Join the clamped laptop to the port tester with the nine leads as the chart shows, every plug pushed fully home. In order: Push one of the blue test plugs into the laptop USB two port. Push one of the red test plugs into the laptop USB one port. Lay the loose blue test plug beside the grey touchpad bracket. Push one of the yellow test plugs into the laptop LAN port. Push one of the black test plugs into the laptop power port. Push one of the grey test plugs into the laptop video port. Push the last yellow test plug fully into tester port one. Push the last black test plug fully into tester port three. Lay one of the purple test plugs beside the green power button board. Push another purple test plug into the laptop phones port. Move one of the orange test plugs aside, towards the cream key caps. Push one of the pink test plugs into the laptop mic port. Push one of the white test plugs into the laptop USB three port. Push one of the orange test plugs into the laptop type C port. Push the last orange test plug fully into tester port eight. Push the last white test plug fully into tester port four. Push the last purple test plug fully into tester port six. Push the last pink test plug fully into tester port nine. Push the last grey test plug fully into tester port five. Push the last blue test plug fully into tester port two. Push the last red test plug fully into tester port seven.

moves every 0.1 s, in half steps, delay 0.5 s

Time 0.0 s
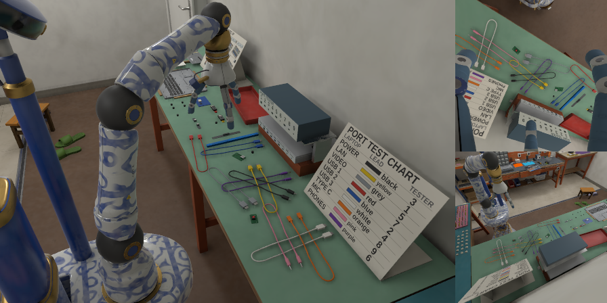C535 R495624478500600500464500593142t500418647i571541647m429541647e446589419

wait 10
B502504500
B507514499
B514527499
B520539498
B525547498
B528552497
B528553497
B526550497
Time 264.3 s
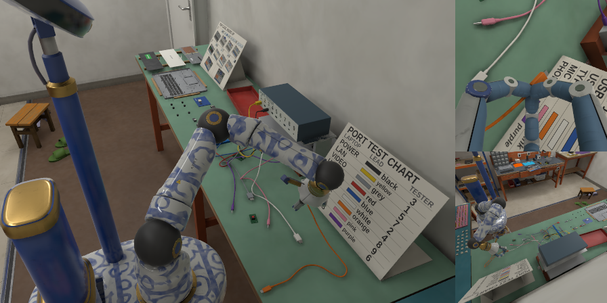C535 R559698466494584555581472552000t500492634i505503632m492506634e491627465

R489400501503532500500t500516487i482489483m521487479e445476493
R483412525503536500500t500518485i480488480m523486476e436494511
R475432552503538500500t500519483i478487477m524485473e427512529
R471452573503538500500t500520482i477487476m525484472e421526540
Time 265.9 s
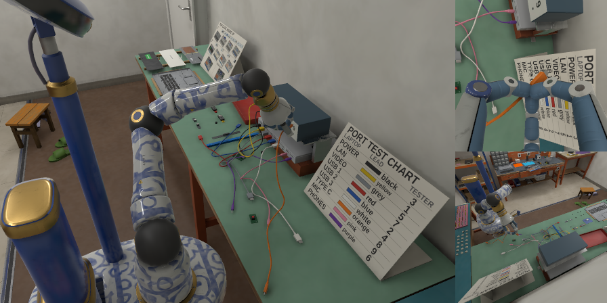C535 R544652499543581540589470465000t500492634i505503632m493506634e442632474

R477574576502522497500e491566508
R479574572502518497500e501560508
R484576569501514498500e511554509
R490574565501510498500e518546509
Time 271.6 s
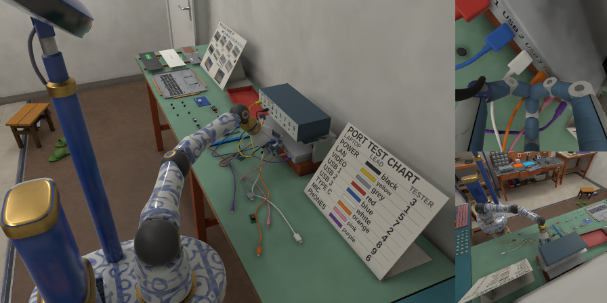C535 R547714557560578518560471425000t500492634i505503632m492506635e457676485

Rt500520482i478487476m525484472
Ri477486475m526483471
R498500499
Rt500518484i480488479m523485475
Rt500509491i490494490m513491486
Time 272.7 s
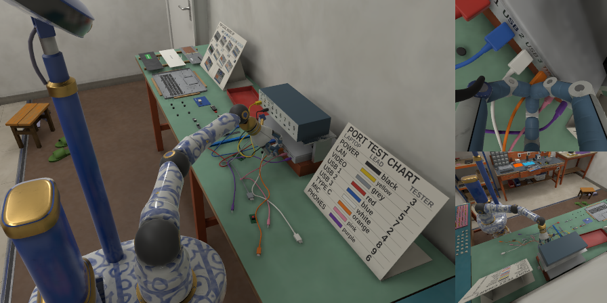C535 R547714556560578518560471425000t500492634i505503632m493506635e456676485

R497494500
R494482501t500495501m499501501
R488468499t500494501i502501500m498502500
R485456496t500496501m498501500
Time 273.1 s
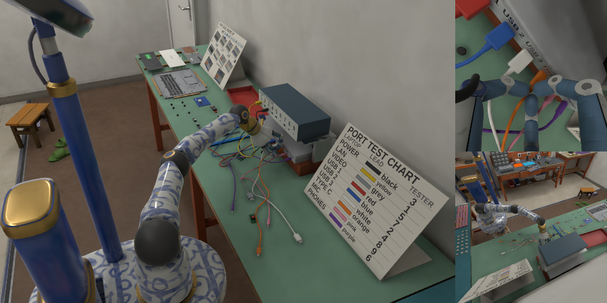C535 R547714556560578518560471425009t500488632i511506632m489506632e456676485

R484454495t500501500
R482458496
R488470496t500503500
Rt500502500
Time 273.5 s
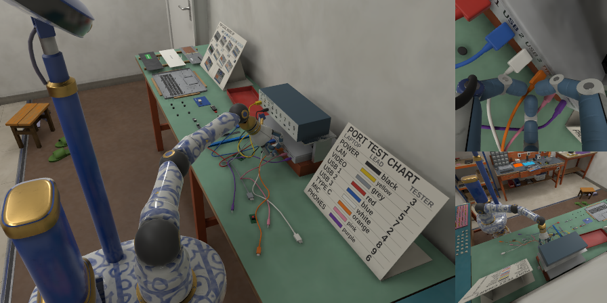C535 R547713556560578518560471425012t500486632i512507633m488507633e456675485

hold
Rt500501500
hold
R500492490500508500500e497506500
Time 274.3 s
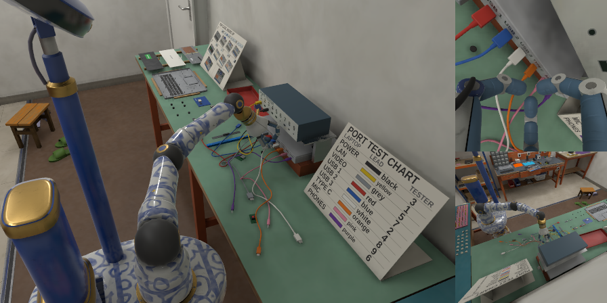C535 R542702555560578518560471425015t500485633i514508633m486508633e452670485

R490472396499548502500
R482490390498542503500e457516494
R473510388498534503500e449530491
R471524391498532503500e449540488
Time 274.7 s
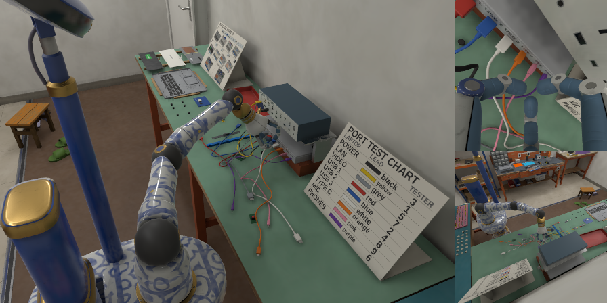C535 R542697547562578507546472416015t500485633i514508633m486508633e451670485

R469528390499538502500
R469532390498546503500
R469532390498552503500
R472530397498554503500e492532494
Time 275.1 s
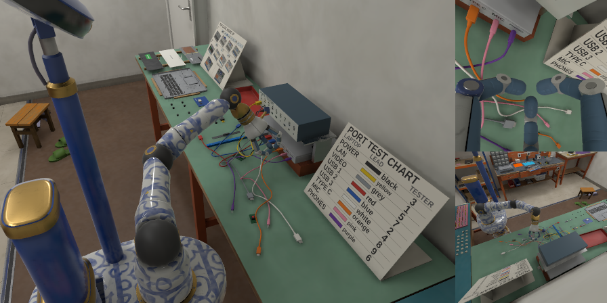C535 R539693525560579489519473406016t500484633i514508633m486508633e444670484

R474528401499558504500e500522497
R476524410499560504500e502494501
R479522420499560504500
R481518430499560504500e521480509
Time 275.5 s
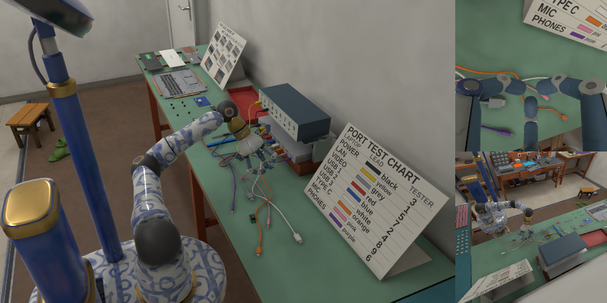C535 R532699502553581474493473404016t500484633i514508633m486508633e434677481

R487516439500560503500e527472511
R489514446500560503500
R490512451500558503500e537472511
R492514455503556502500e540470511
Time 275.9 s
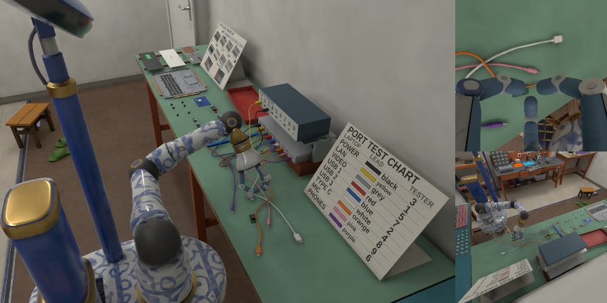C535 R526705482537582456457474414016t500484633i514508633m486508633e432680480

R491516453503556502500e541484509
R492522455502546501500
R494528462500530500500
R495524474500516500500
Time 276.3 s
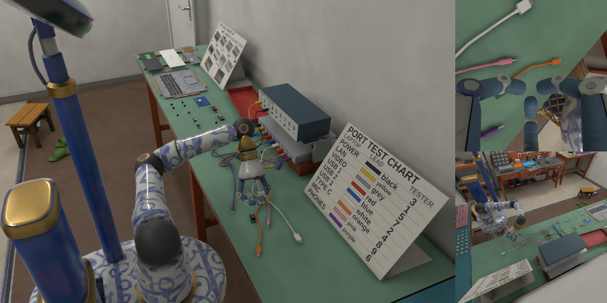C535 R523708470515583446425473439016t500484633i514508633m486508633e436676482

R497512488
hold
hold
R502502497
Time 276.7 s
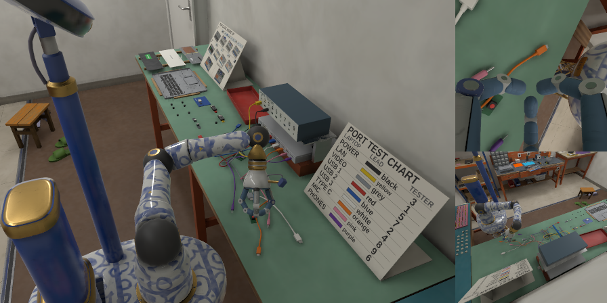C535 R520712461494584446409474468016t500484633i514508633m486508633e444673484

R505512481500500503500
R508526461
R513544441e508528499
R515554435500502500500e514538498
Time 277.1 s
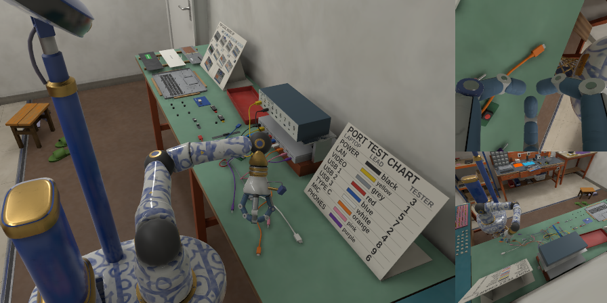C535 R519715458492584446408474472016t500484633i514508633m486508633e444675484

R510552452
R503544474
R499526492
R500510497
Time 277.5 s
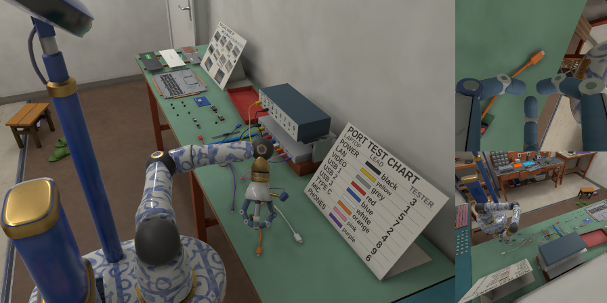C535 R520718453491584446408472472016t500484633i514508633m486508633e445676484

hold
hold
Rt500504501i495497500m504497500
hold
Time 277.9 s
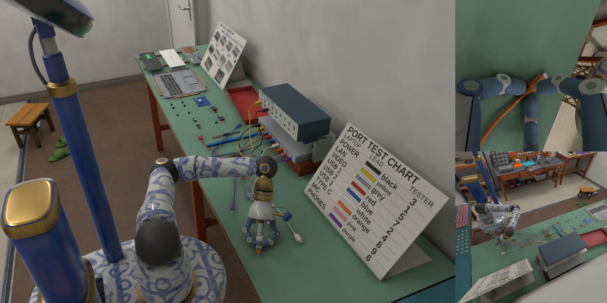C535 R522728444490584446408472474016t500484633i514508633m486508633e447682483

R497506498
Rt500505500i495497500m504497500
Rt500505500i495497500m504497500
Rt500505500m504498500
Rt500503497i495497496m504497496
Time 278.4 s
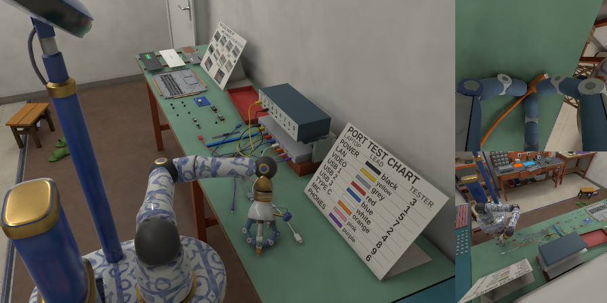C535 R522728444491584447407473473014t500485632i513508633m487508632e447682483

Rt500505497i493496496m506497496
Ri493496495
R498504499t500506497i494497497m507496496
R498500499
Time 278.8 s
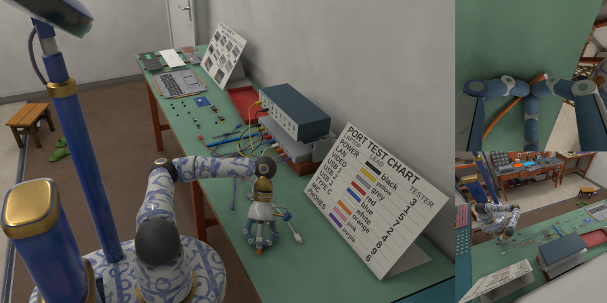C535 R522728444491584447407473473004t500489633i508505633m491505633e447682483

R500496497t500506496i494497496m508495494
R500488497
R500480500t500507495i493496495m509494493
R500476500m510493492
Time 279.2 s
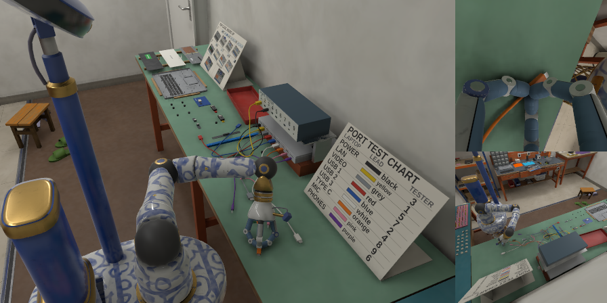C535 R522728444491584447408473473001t500490633i505503631m492506633e447682483

R500474500t500508495i492495494
R500480500t500509494i491495493m511493491
Rm512492490
R500498500t500510493i490494492m513492489
hold
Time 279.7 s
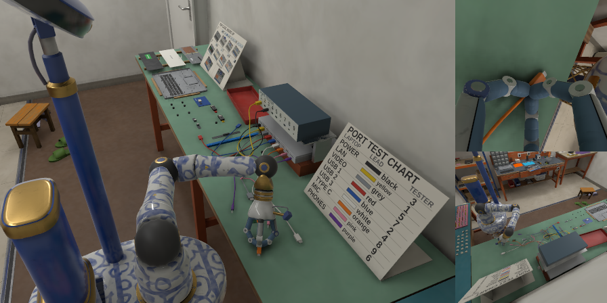C535 R522726444490584447408473473001t500490633i505503631m492506633e447681483

Rt500511492i488493490m514491488
R501490506500498500500e503502500
R503470515499492502500t500512491i487493489m515490486
R508446529497486500500
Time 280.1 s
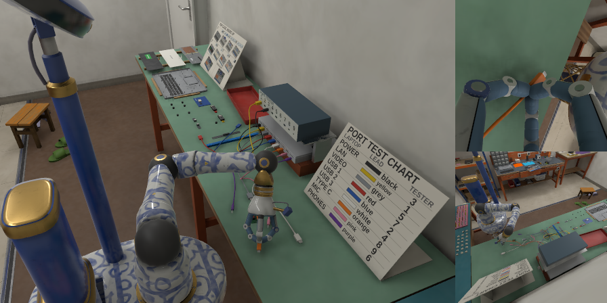C535 R522722444490584447408472473000t500491633i505503631m492506633e447679484

R509426540497482500500t500513490i486492487m517489485
R511414547497478500500e492458501
R512408550497474500500i485491486m518488483
R509408553497468500500t500514489i484491486
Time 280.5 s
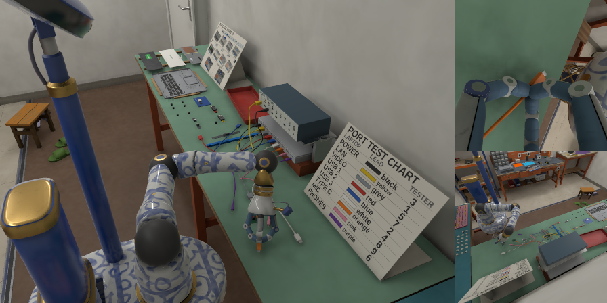C535 R522722444491584446408472473000t500491633i504503631m492506633e447679484

R508408557496464499500i484490485m519488482
R506412561496460499500t500515488i483490484m520488481e482458494
R505414562496456499500t500516487i482490483m520487480e481462492
R503416561496454499500m521487480
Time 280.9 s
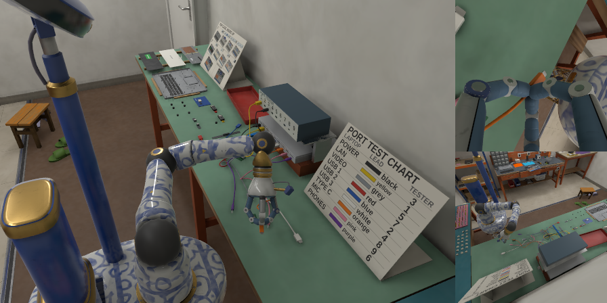C535 R524708452497583444412472462000t500491633i504503631m492506633e446671484

R502414562494452498500i481489482m521487479
R502416562495452496500t500517486i481489481m522486478
R503422561497454498500t500518485i480488480m523486477
R502428562497454498500
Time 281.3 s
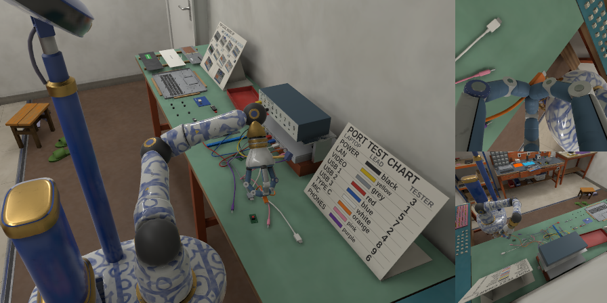C535 R526689464512582443424471442000t500491633i504503631m492506633e443661483

R502438562498454496500t500519484i479488478m524485475
R501450564498454496500
R500458566498452496500t500520483i478487476m525485473e483482489
R501470567498452496500
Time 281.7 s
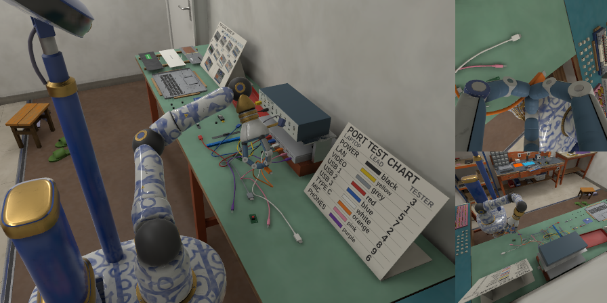C535 R528671477531579448447469421000t500491633i504503631m492506634e439652481

R499480570499452494500
R499490570499454494500
R499498570499454494500
R500506571499454494500
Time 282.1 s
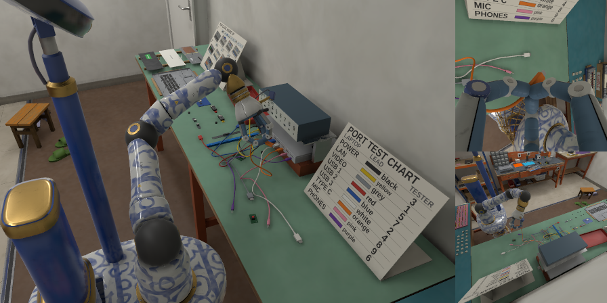C535 R529658491548577459475467409000t500491633i504503632m492506634e436644478

R503514571501454496500
R506528571501454496500
R509540570504456495500e484510498
R511552567504458495500
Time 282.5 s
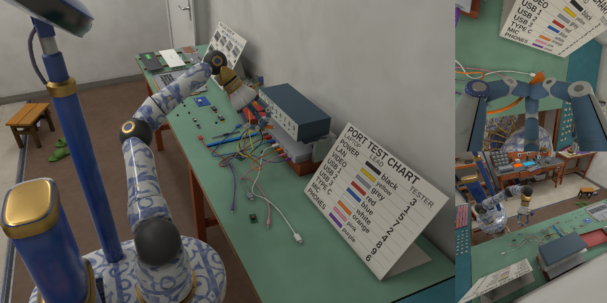C535 R529653506562575476506466406000t500491634i504503632m492506634e432641476

R515562562502462497500
R517568556502466497500i477487475m525484472
R517570549502470497500
R516566541502474497500
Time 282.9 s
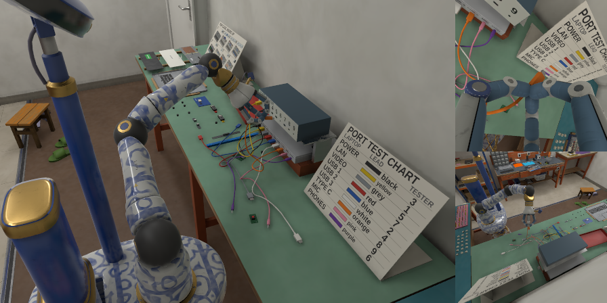C535 R530655521568573497534464413000t500491633i504503632m492506634e429640475

R515554532501480498500e508514506
R511536521501488498500e506512505
R505518509e503506502
R500506500502498501500t500517486i480488480m522486477e498498499
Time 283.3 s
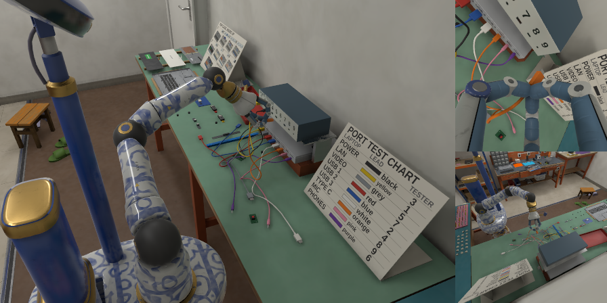C535 R533667535568571516555464425000t500492633i504503632m492506634e429643475

Rt500515488i483490484m520487481e498498499
hold
hold
R509508505501506496500
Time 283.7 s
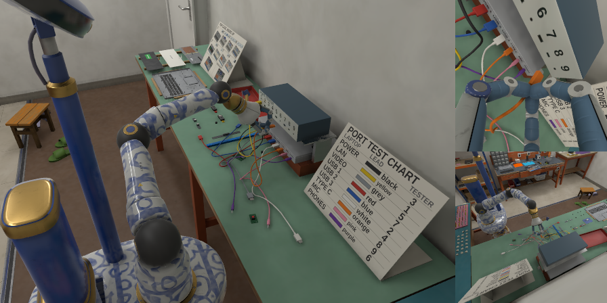C535 R536678543567570526565463433000t500492633i504503632m492506634e430645477

R520516510502512491500
R532524517500520487500
R539528518500522487500
R540526516500516490500t500516487i482489482m521487479
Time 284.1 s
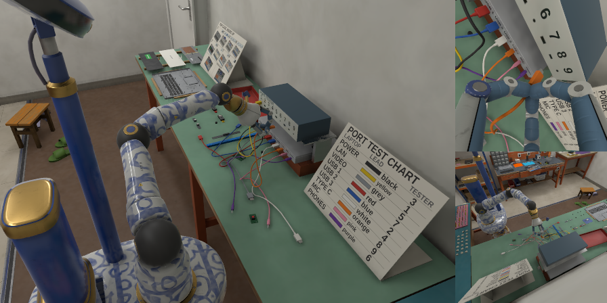C535 R536679543566570527566464434000t500492633i504503632m492506634e430645477

R533518513499508494500t500515488i483490483m520487481
R519508508500504497500
hold
hold
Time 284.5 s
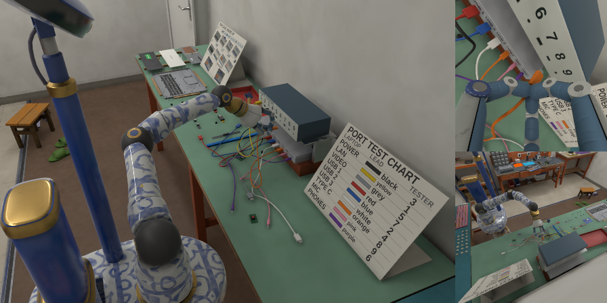C535 R539681544570567524560461430000t500492633i504503632m492506634e433652479

hold
hold
R502498501501498498500
R503496500
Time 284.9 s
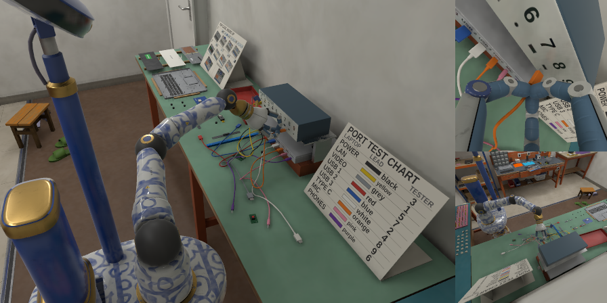C535 R547685547577563515550457424000t500492633i504503632m492506634e440659482

R506496499501500498500
R507500501
R510502500
R508504499
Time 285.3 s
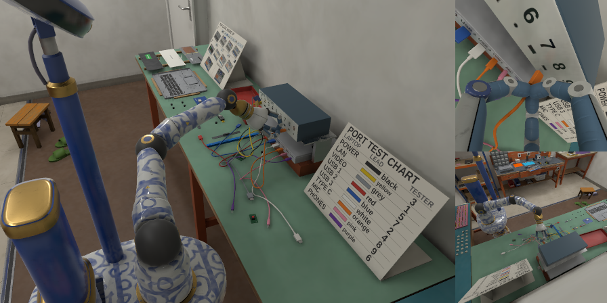C535 R547685547577562515550458424000t500492633i504503632m492506634e440659482

R510502500
R512500504t500517486i481489481m522486478
R515500504t500518485i479488478m524485475
R518500504t500520483i477487475m525484472
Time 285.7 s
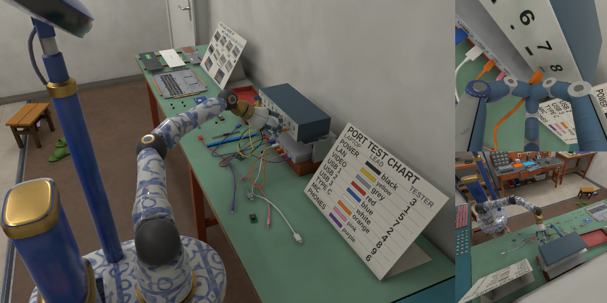C535 R548685548577562516549458424000t500492633i504503632m492506634e441659483

R519500505
R521500506
R503500500500500500500
hold
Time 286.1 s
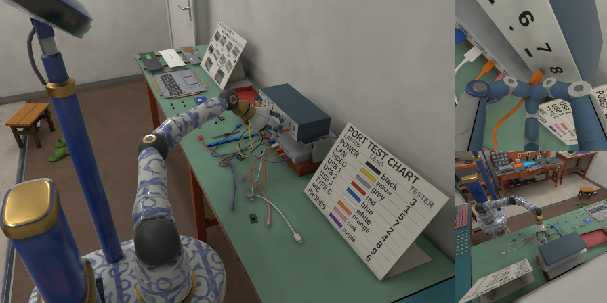C535 R549685548577562516550457424000t500492633i504503632m492506634e442659483

R503502500
hold
hold
hold
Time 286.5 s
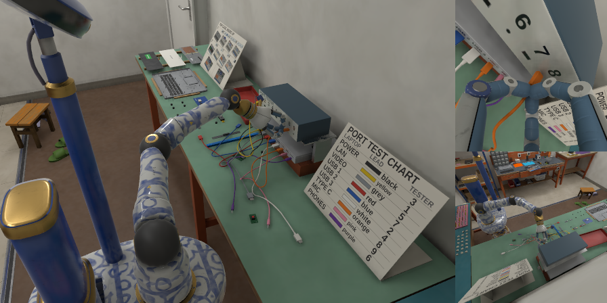C535 R550685548577562516550458424000t500492633i504503632m492506634e444659483

hold
R501500498
R500500497
Rt500519484i478487477m524485474
Rt500515488i482489483m520487480
Rm520487481
hold
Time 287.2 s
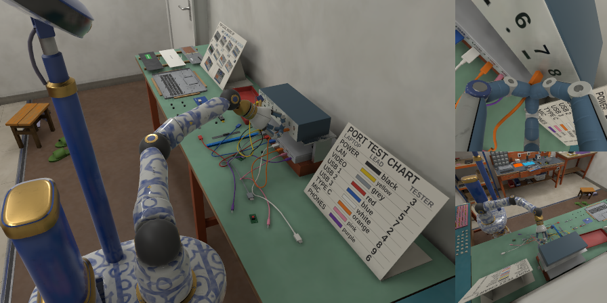C535 R550685548577562516550458424000t500492633i504503632m492506634e443659483

Ri483490484
Rt500510491i488493488m515490486
Rt500502496i498499496m505496494
Rt500496499i506503500m497500498
Rt500495499i507504500m496501498
Rt500495500m495501499
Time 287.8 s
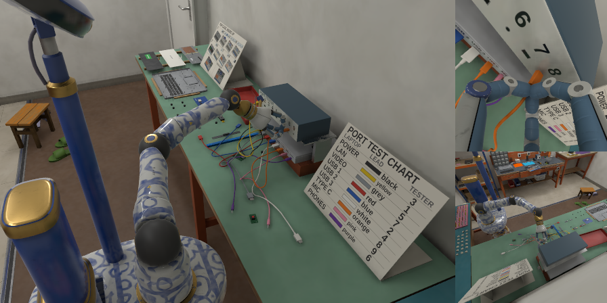C535 R550685548577562516550457424000t500492634i504503632m492506634e443659483

Rt500497500
Rt500500501i501501501m499501501
R498498499t500501500m500500501
R497488500
R493476502t500498500i502501500m498501500
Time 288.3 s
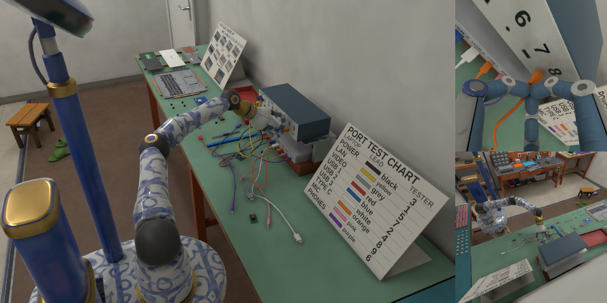C535 R550685548577562516550457424004t500489632i508504631m491506632e443659483

R486464502
R480456502
R479458501
R484464500
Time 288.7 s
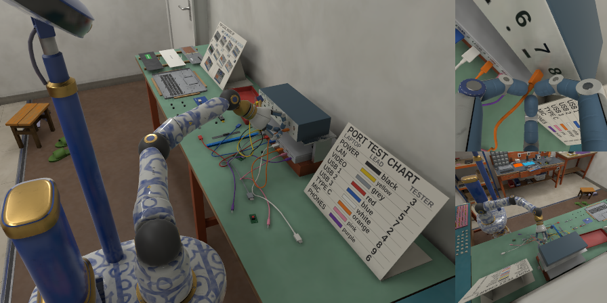C535 R550685548577562516550457424011t500487633i511507633m488507633e443658483

R490478500
hold
hold
hold
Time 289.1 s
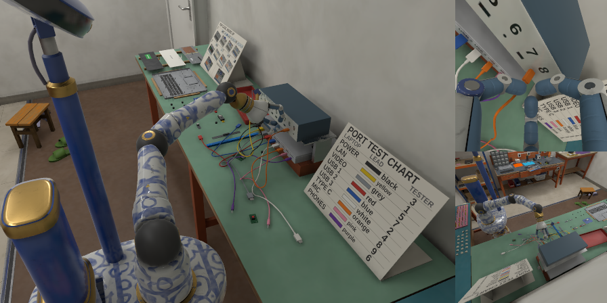C535 R546678548577562516550458424014t500485633i513507633m487508633e442655482

R503498477500512503500
R504498450501524506500
R506498421499536507500e494508501
R505502402500546510500e499508502
R505508392500552513500e508506503
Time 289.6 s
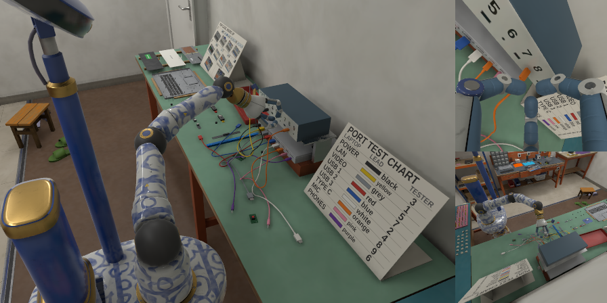C535 R545674549577562516550458424015t500485633i513508633m486508633e441653481

R505516390502556514500
R505526390503558512500
R505534392503558512500
R503546396503558512500
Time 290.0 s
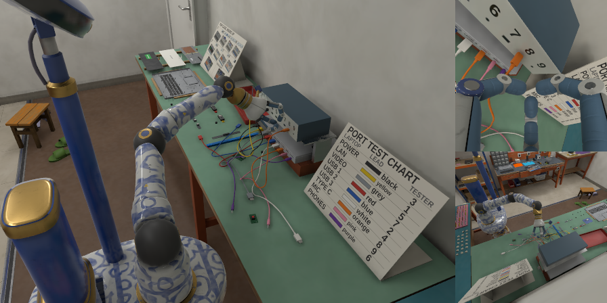C535 R545674539577564505539459418015t500485633i513508633m486508633e440653481

R499554400506558512500e519528508
R497564406507556511500
R496572411508556509500
R495578412508556509500
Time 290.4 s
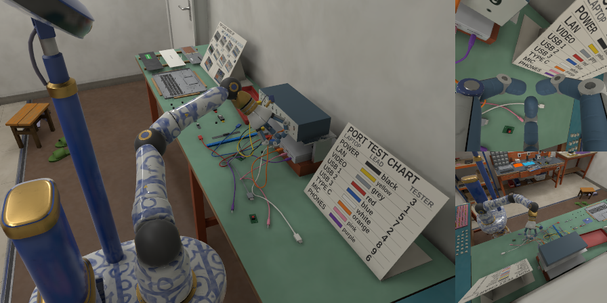C535 R546676519569570482514463408015t500485633i513508633m486508633e441654482

R495578415509552507500
R497576419508548506500
R498572428509544505500e525532504
R502562443508530503500
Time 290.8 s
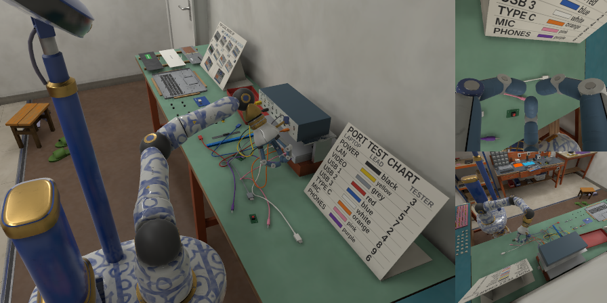C535 R545688495549577460476468409015t500485633i513508633m486508633e444659483

R504546460503516502500
R502524478
R501508493500502500500
R500500500
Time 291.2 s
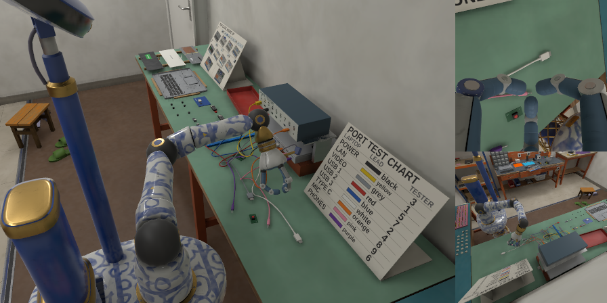C535 R543704477528582450445472422015t500485633i513508633m486508633e448664484

hold
hold
hold
R515512484500496500500
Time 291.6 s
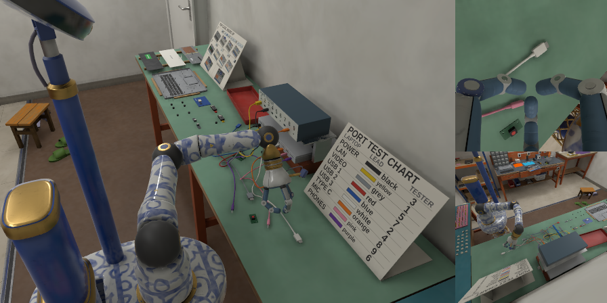C535 R543714468519584449434473430015t500485633i513508633m486508633e451669485

R530528468500490500500
R541544454500488500500
R544554450500486500500
R532554459500490500500e520530500
R516544477
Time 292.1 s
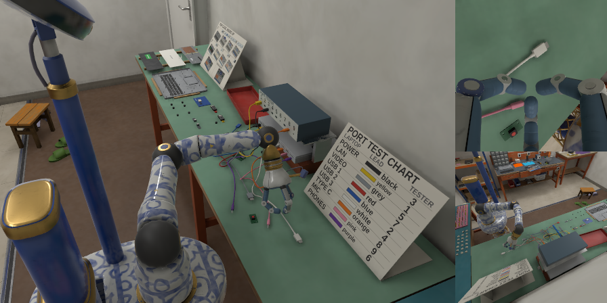C535 R543715468520584450434473430015t500485633i513508633m486508633e451669485

R505524491
hold
R500506497t500499500
hold
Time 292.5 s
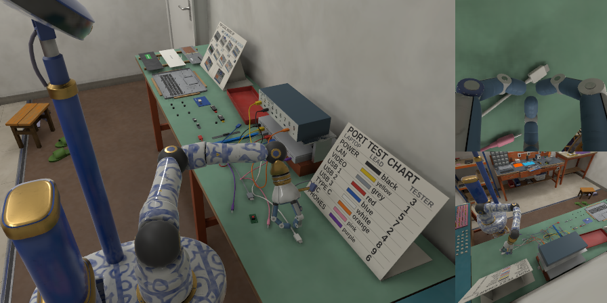C535 R551723460523584451439473425015t500485633i513508633m486508633e455671485

Rt500503500i498499500m502499500
Rt500504500i496498500m504498500
hold
Rt500504500i496498500m504497500
Rt500504500i496497500m504497500
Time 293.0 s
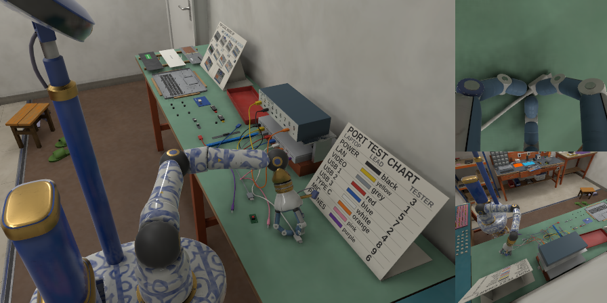C535 R553728457524584452441473424014t500485632i513508633m487508632e456675485

R500504497497500500500t500504500i498499500m501498500
Rt500503497i494497496m505496496
Rt500504497
Ri493496496m506495496
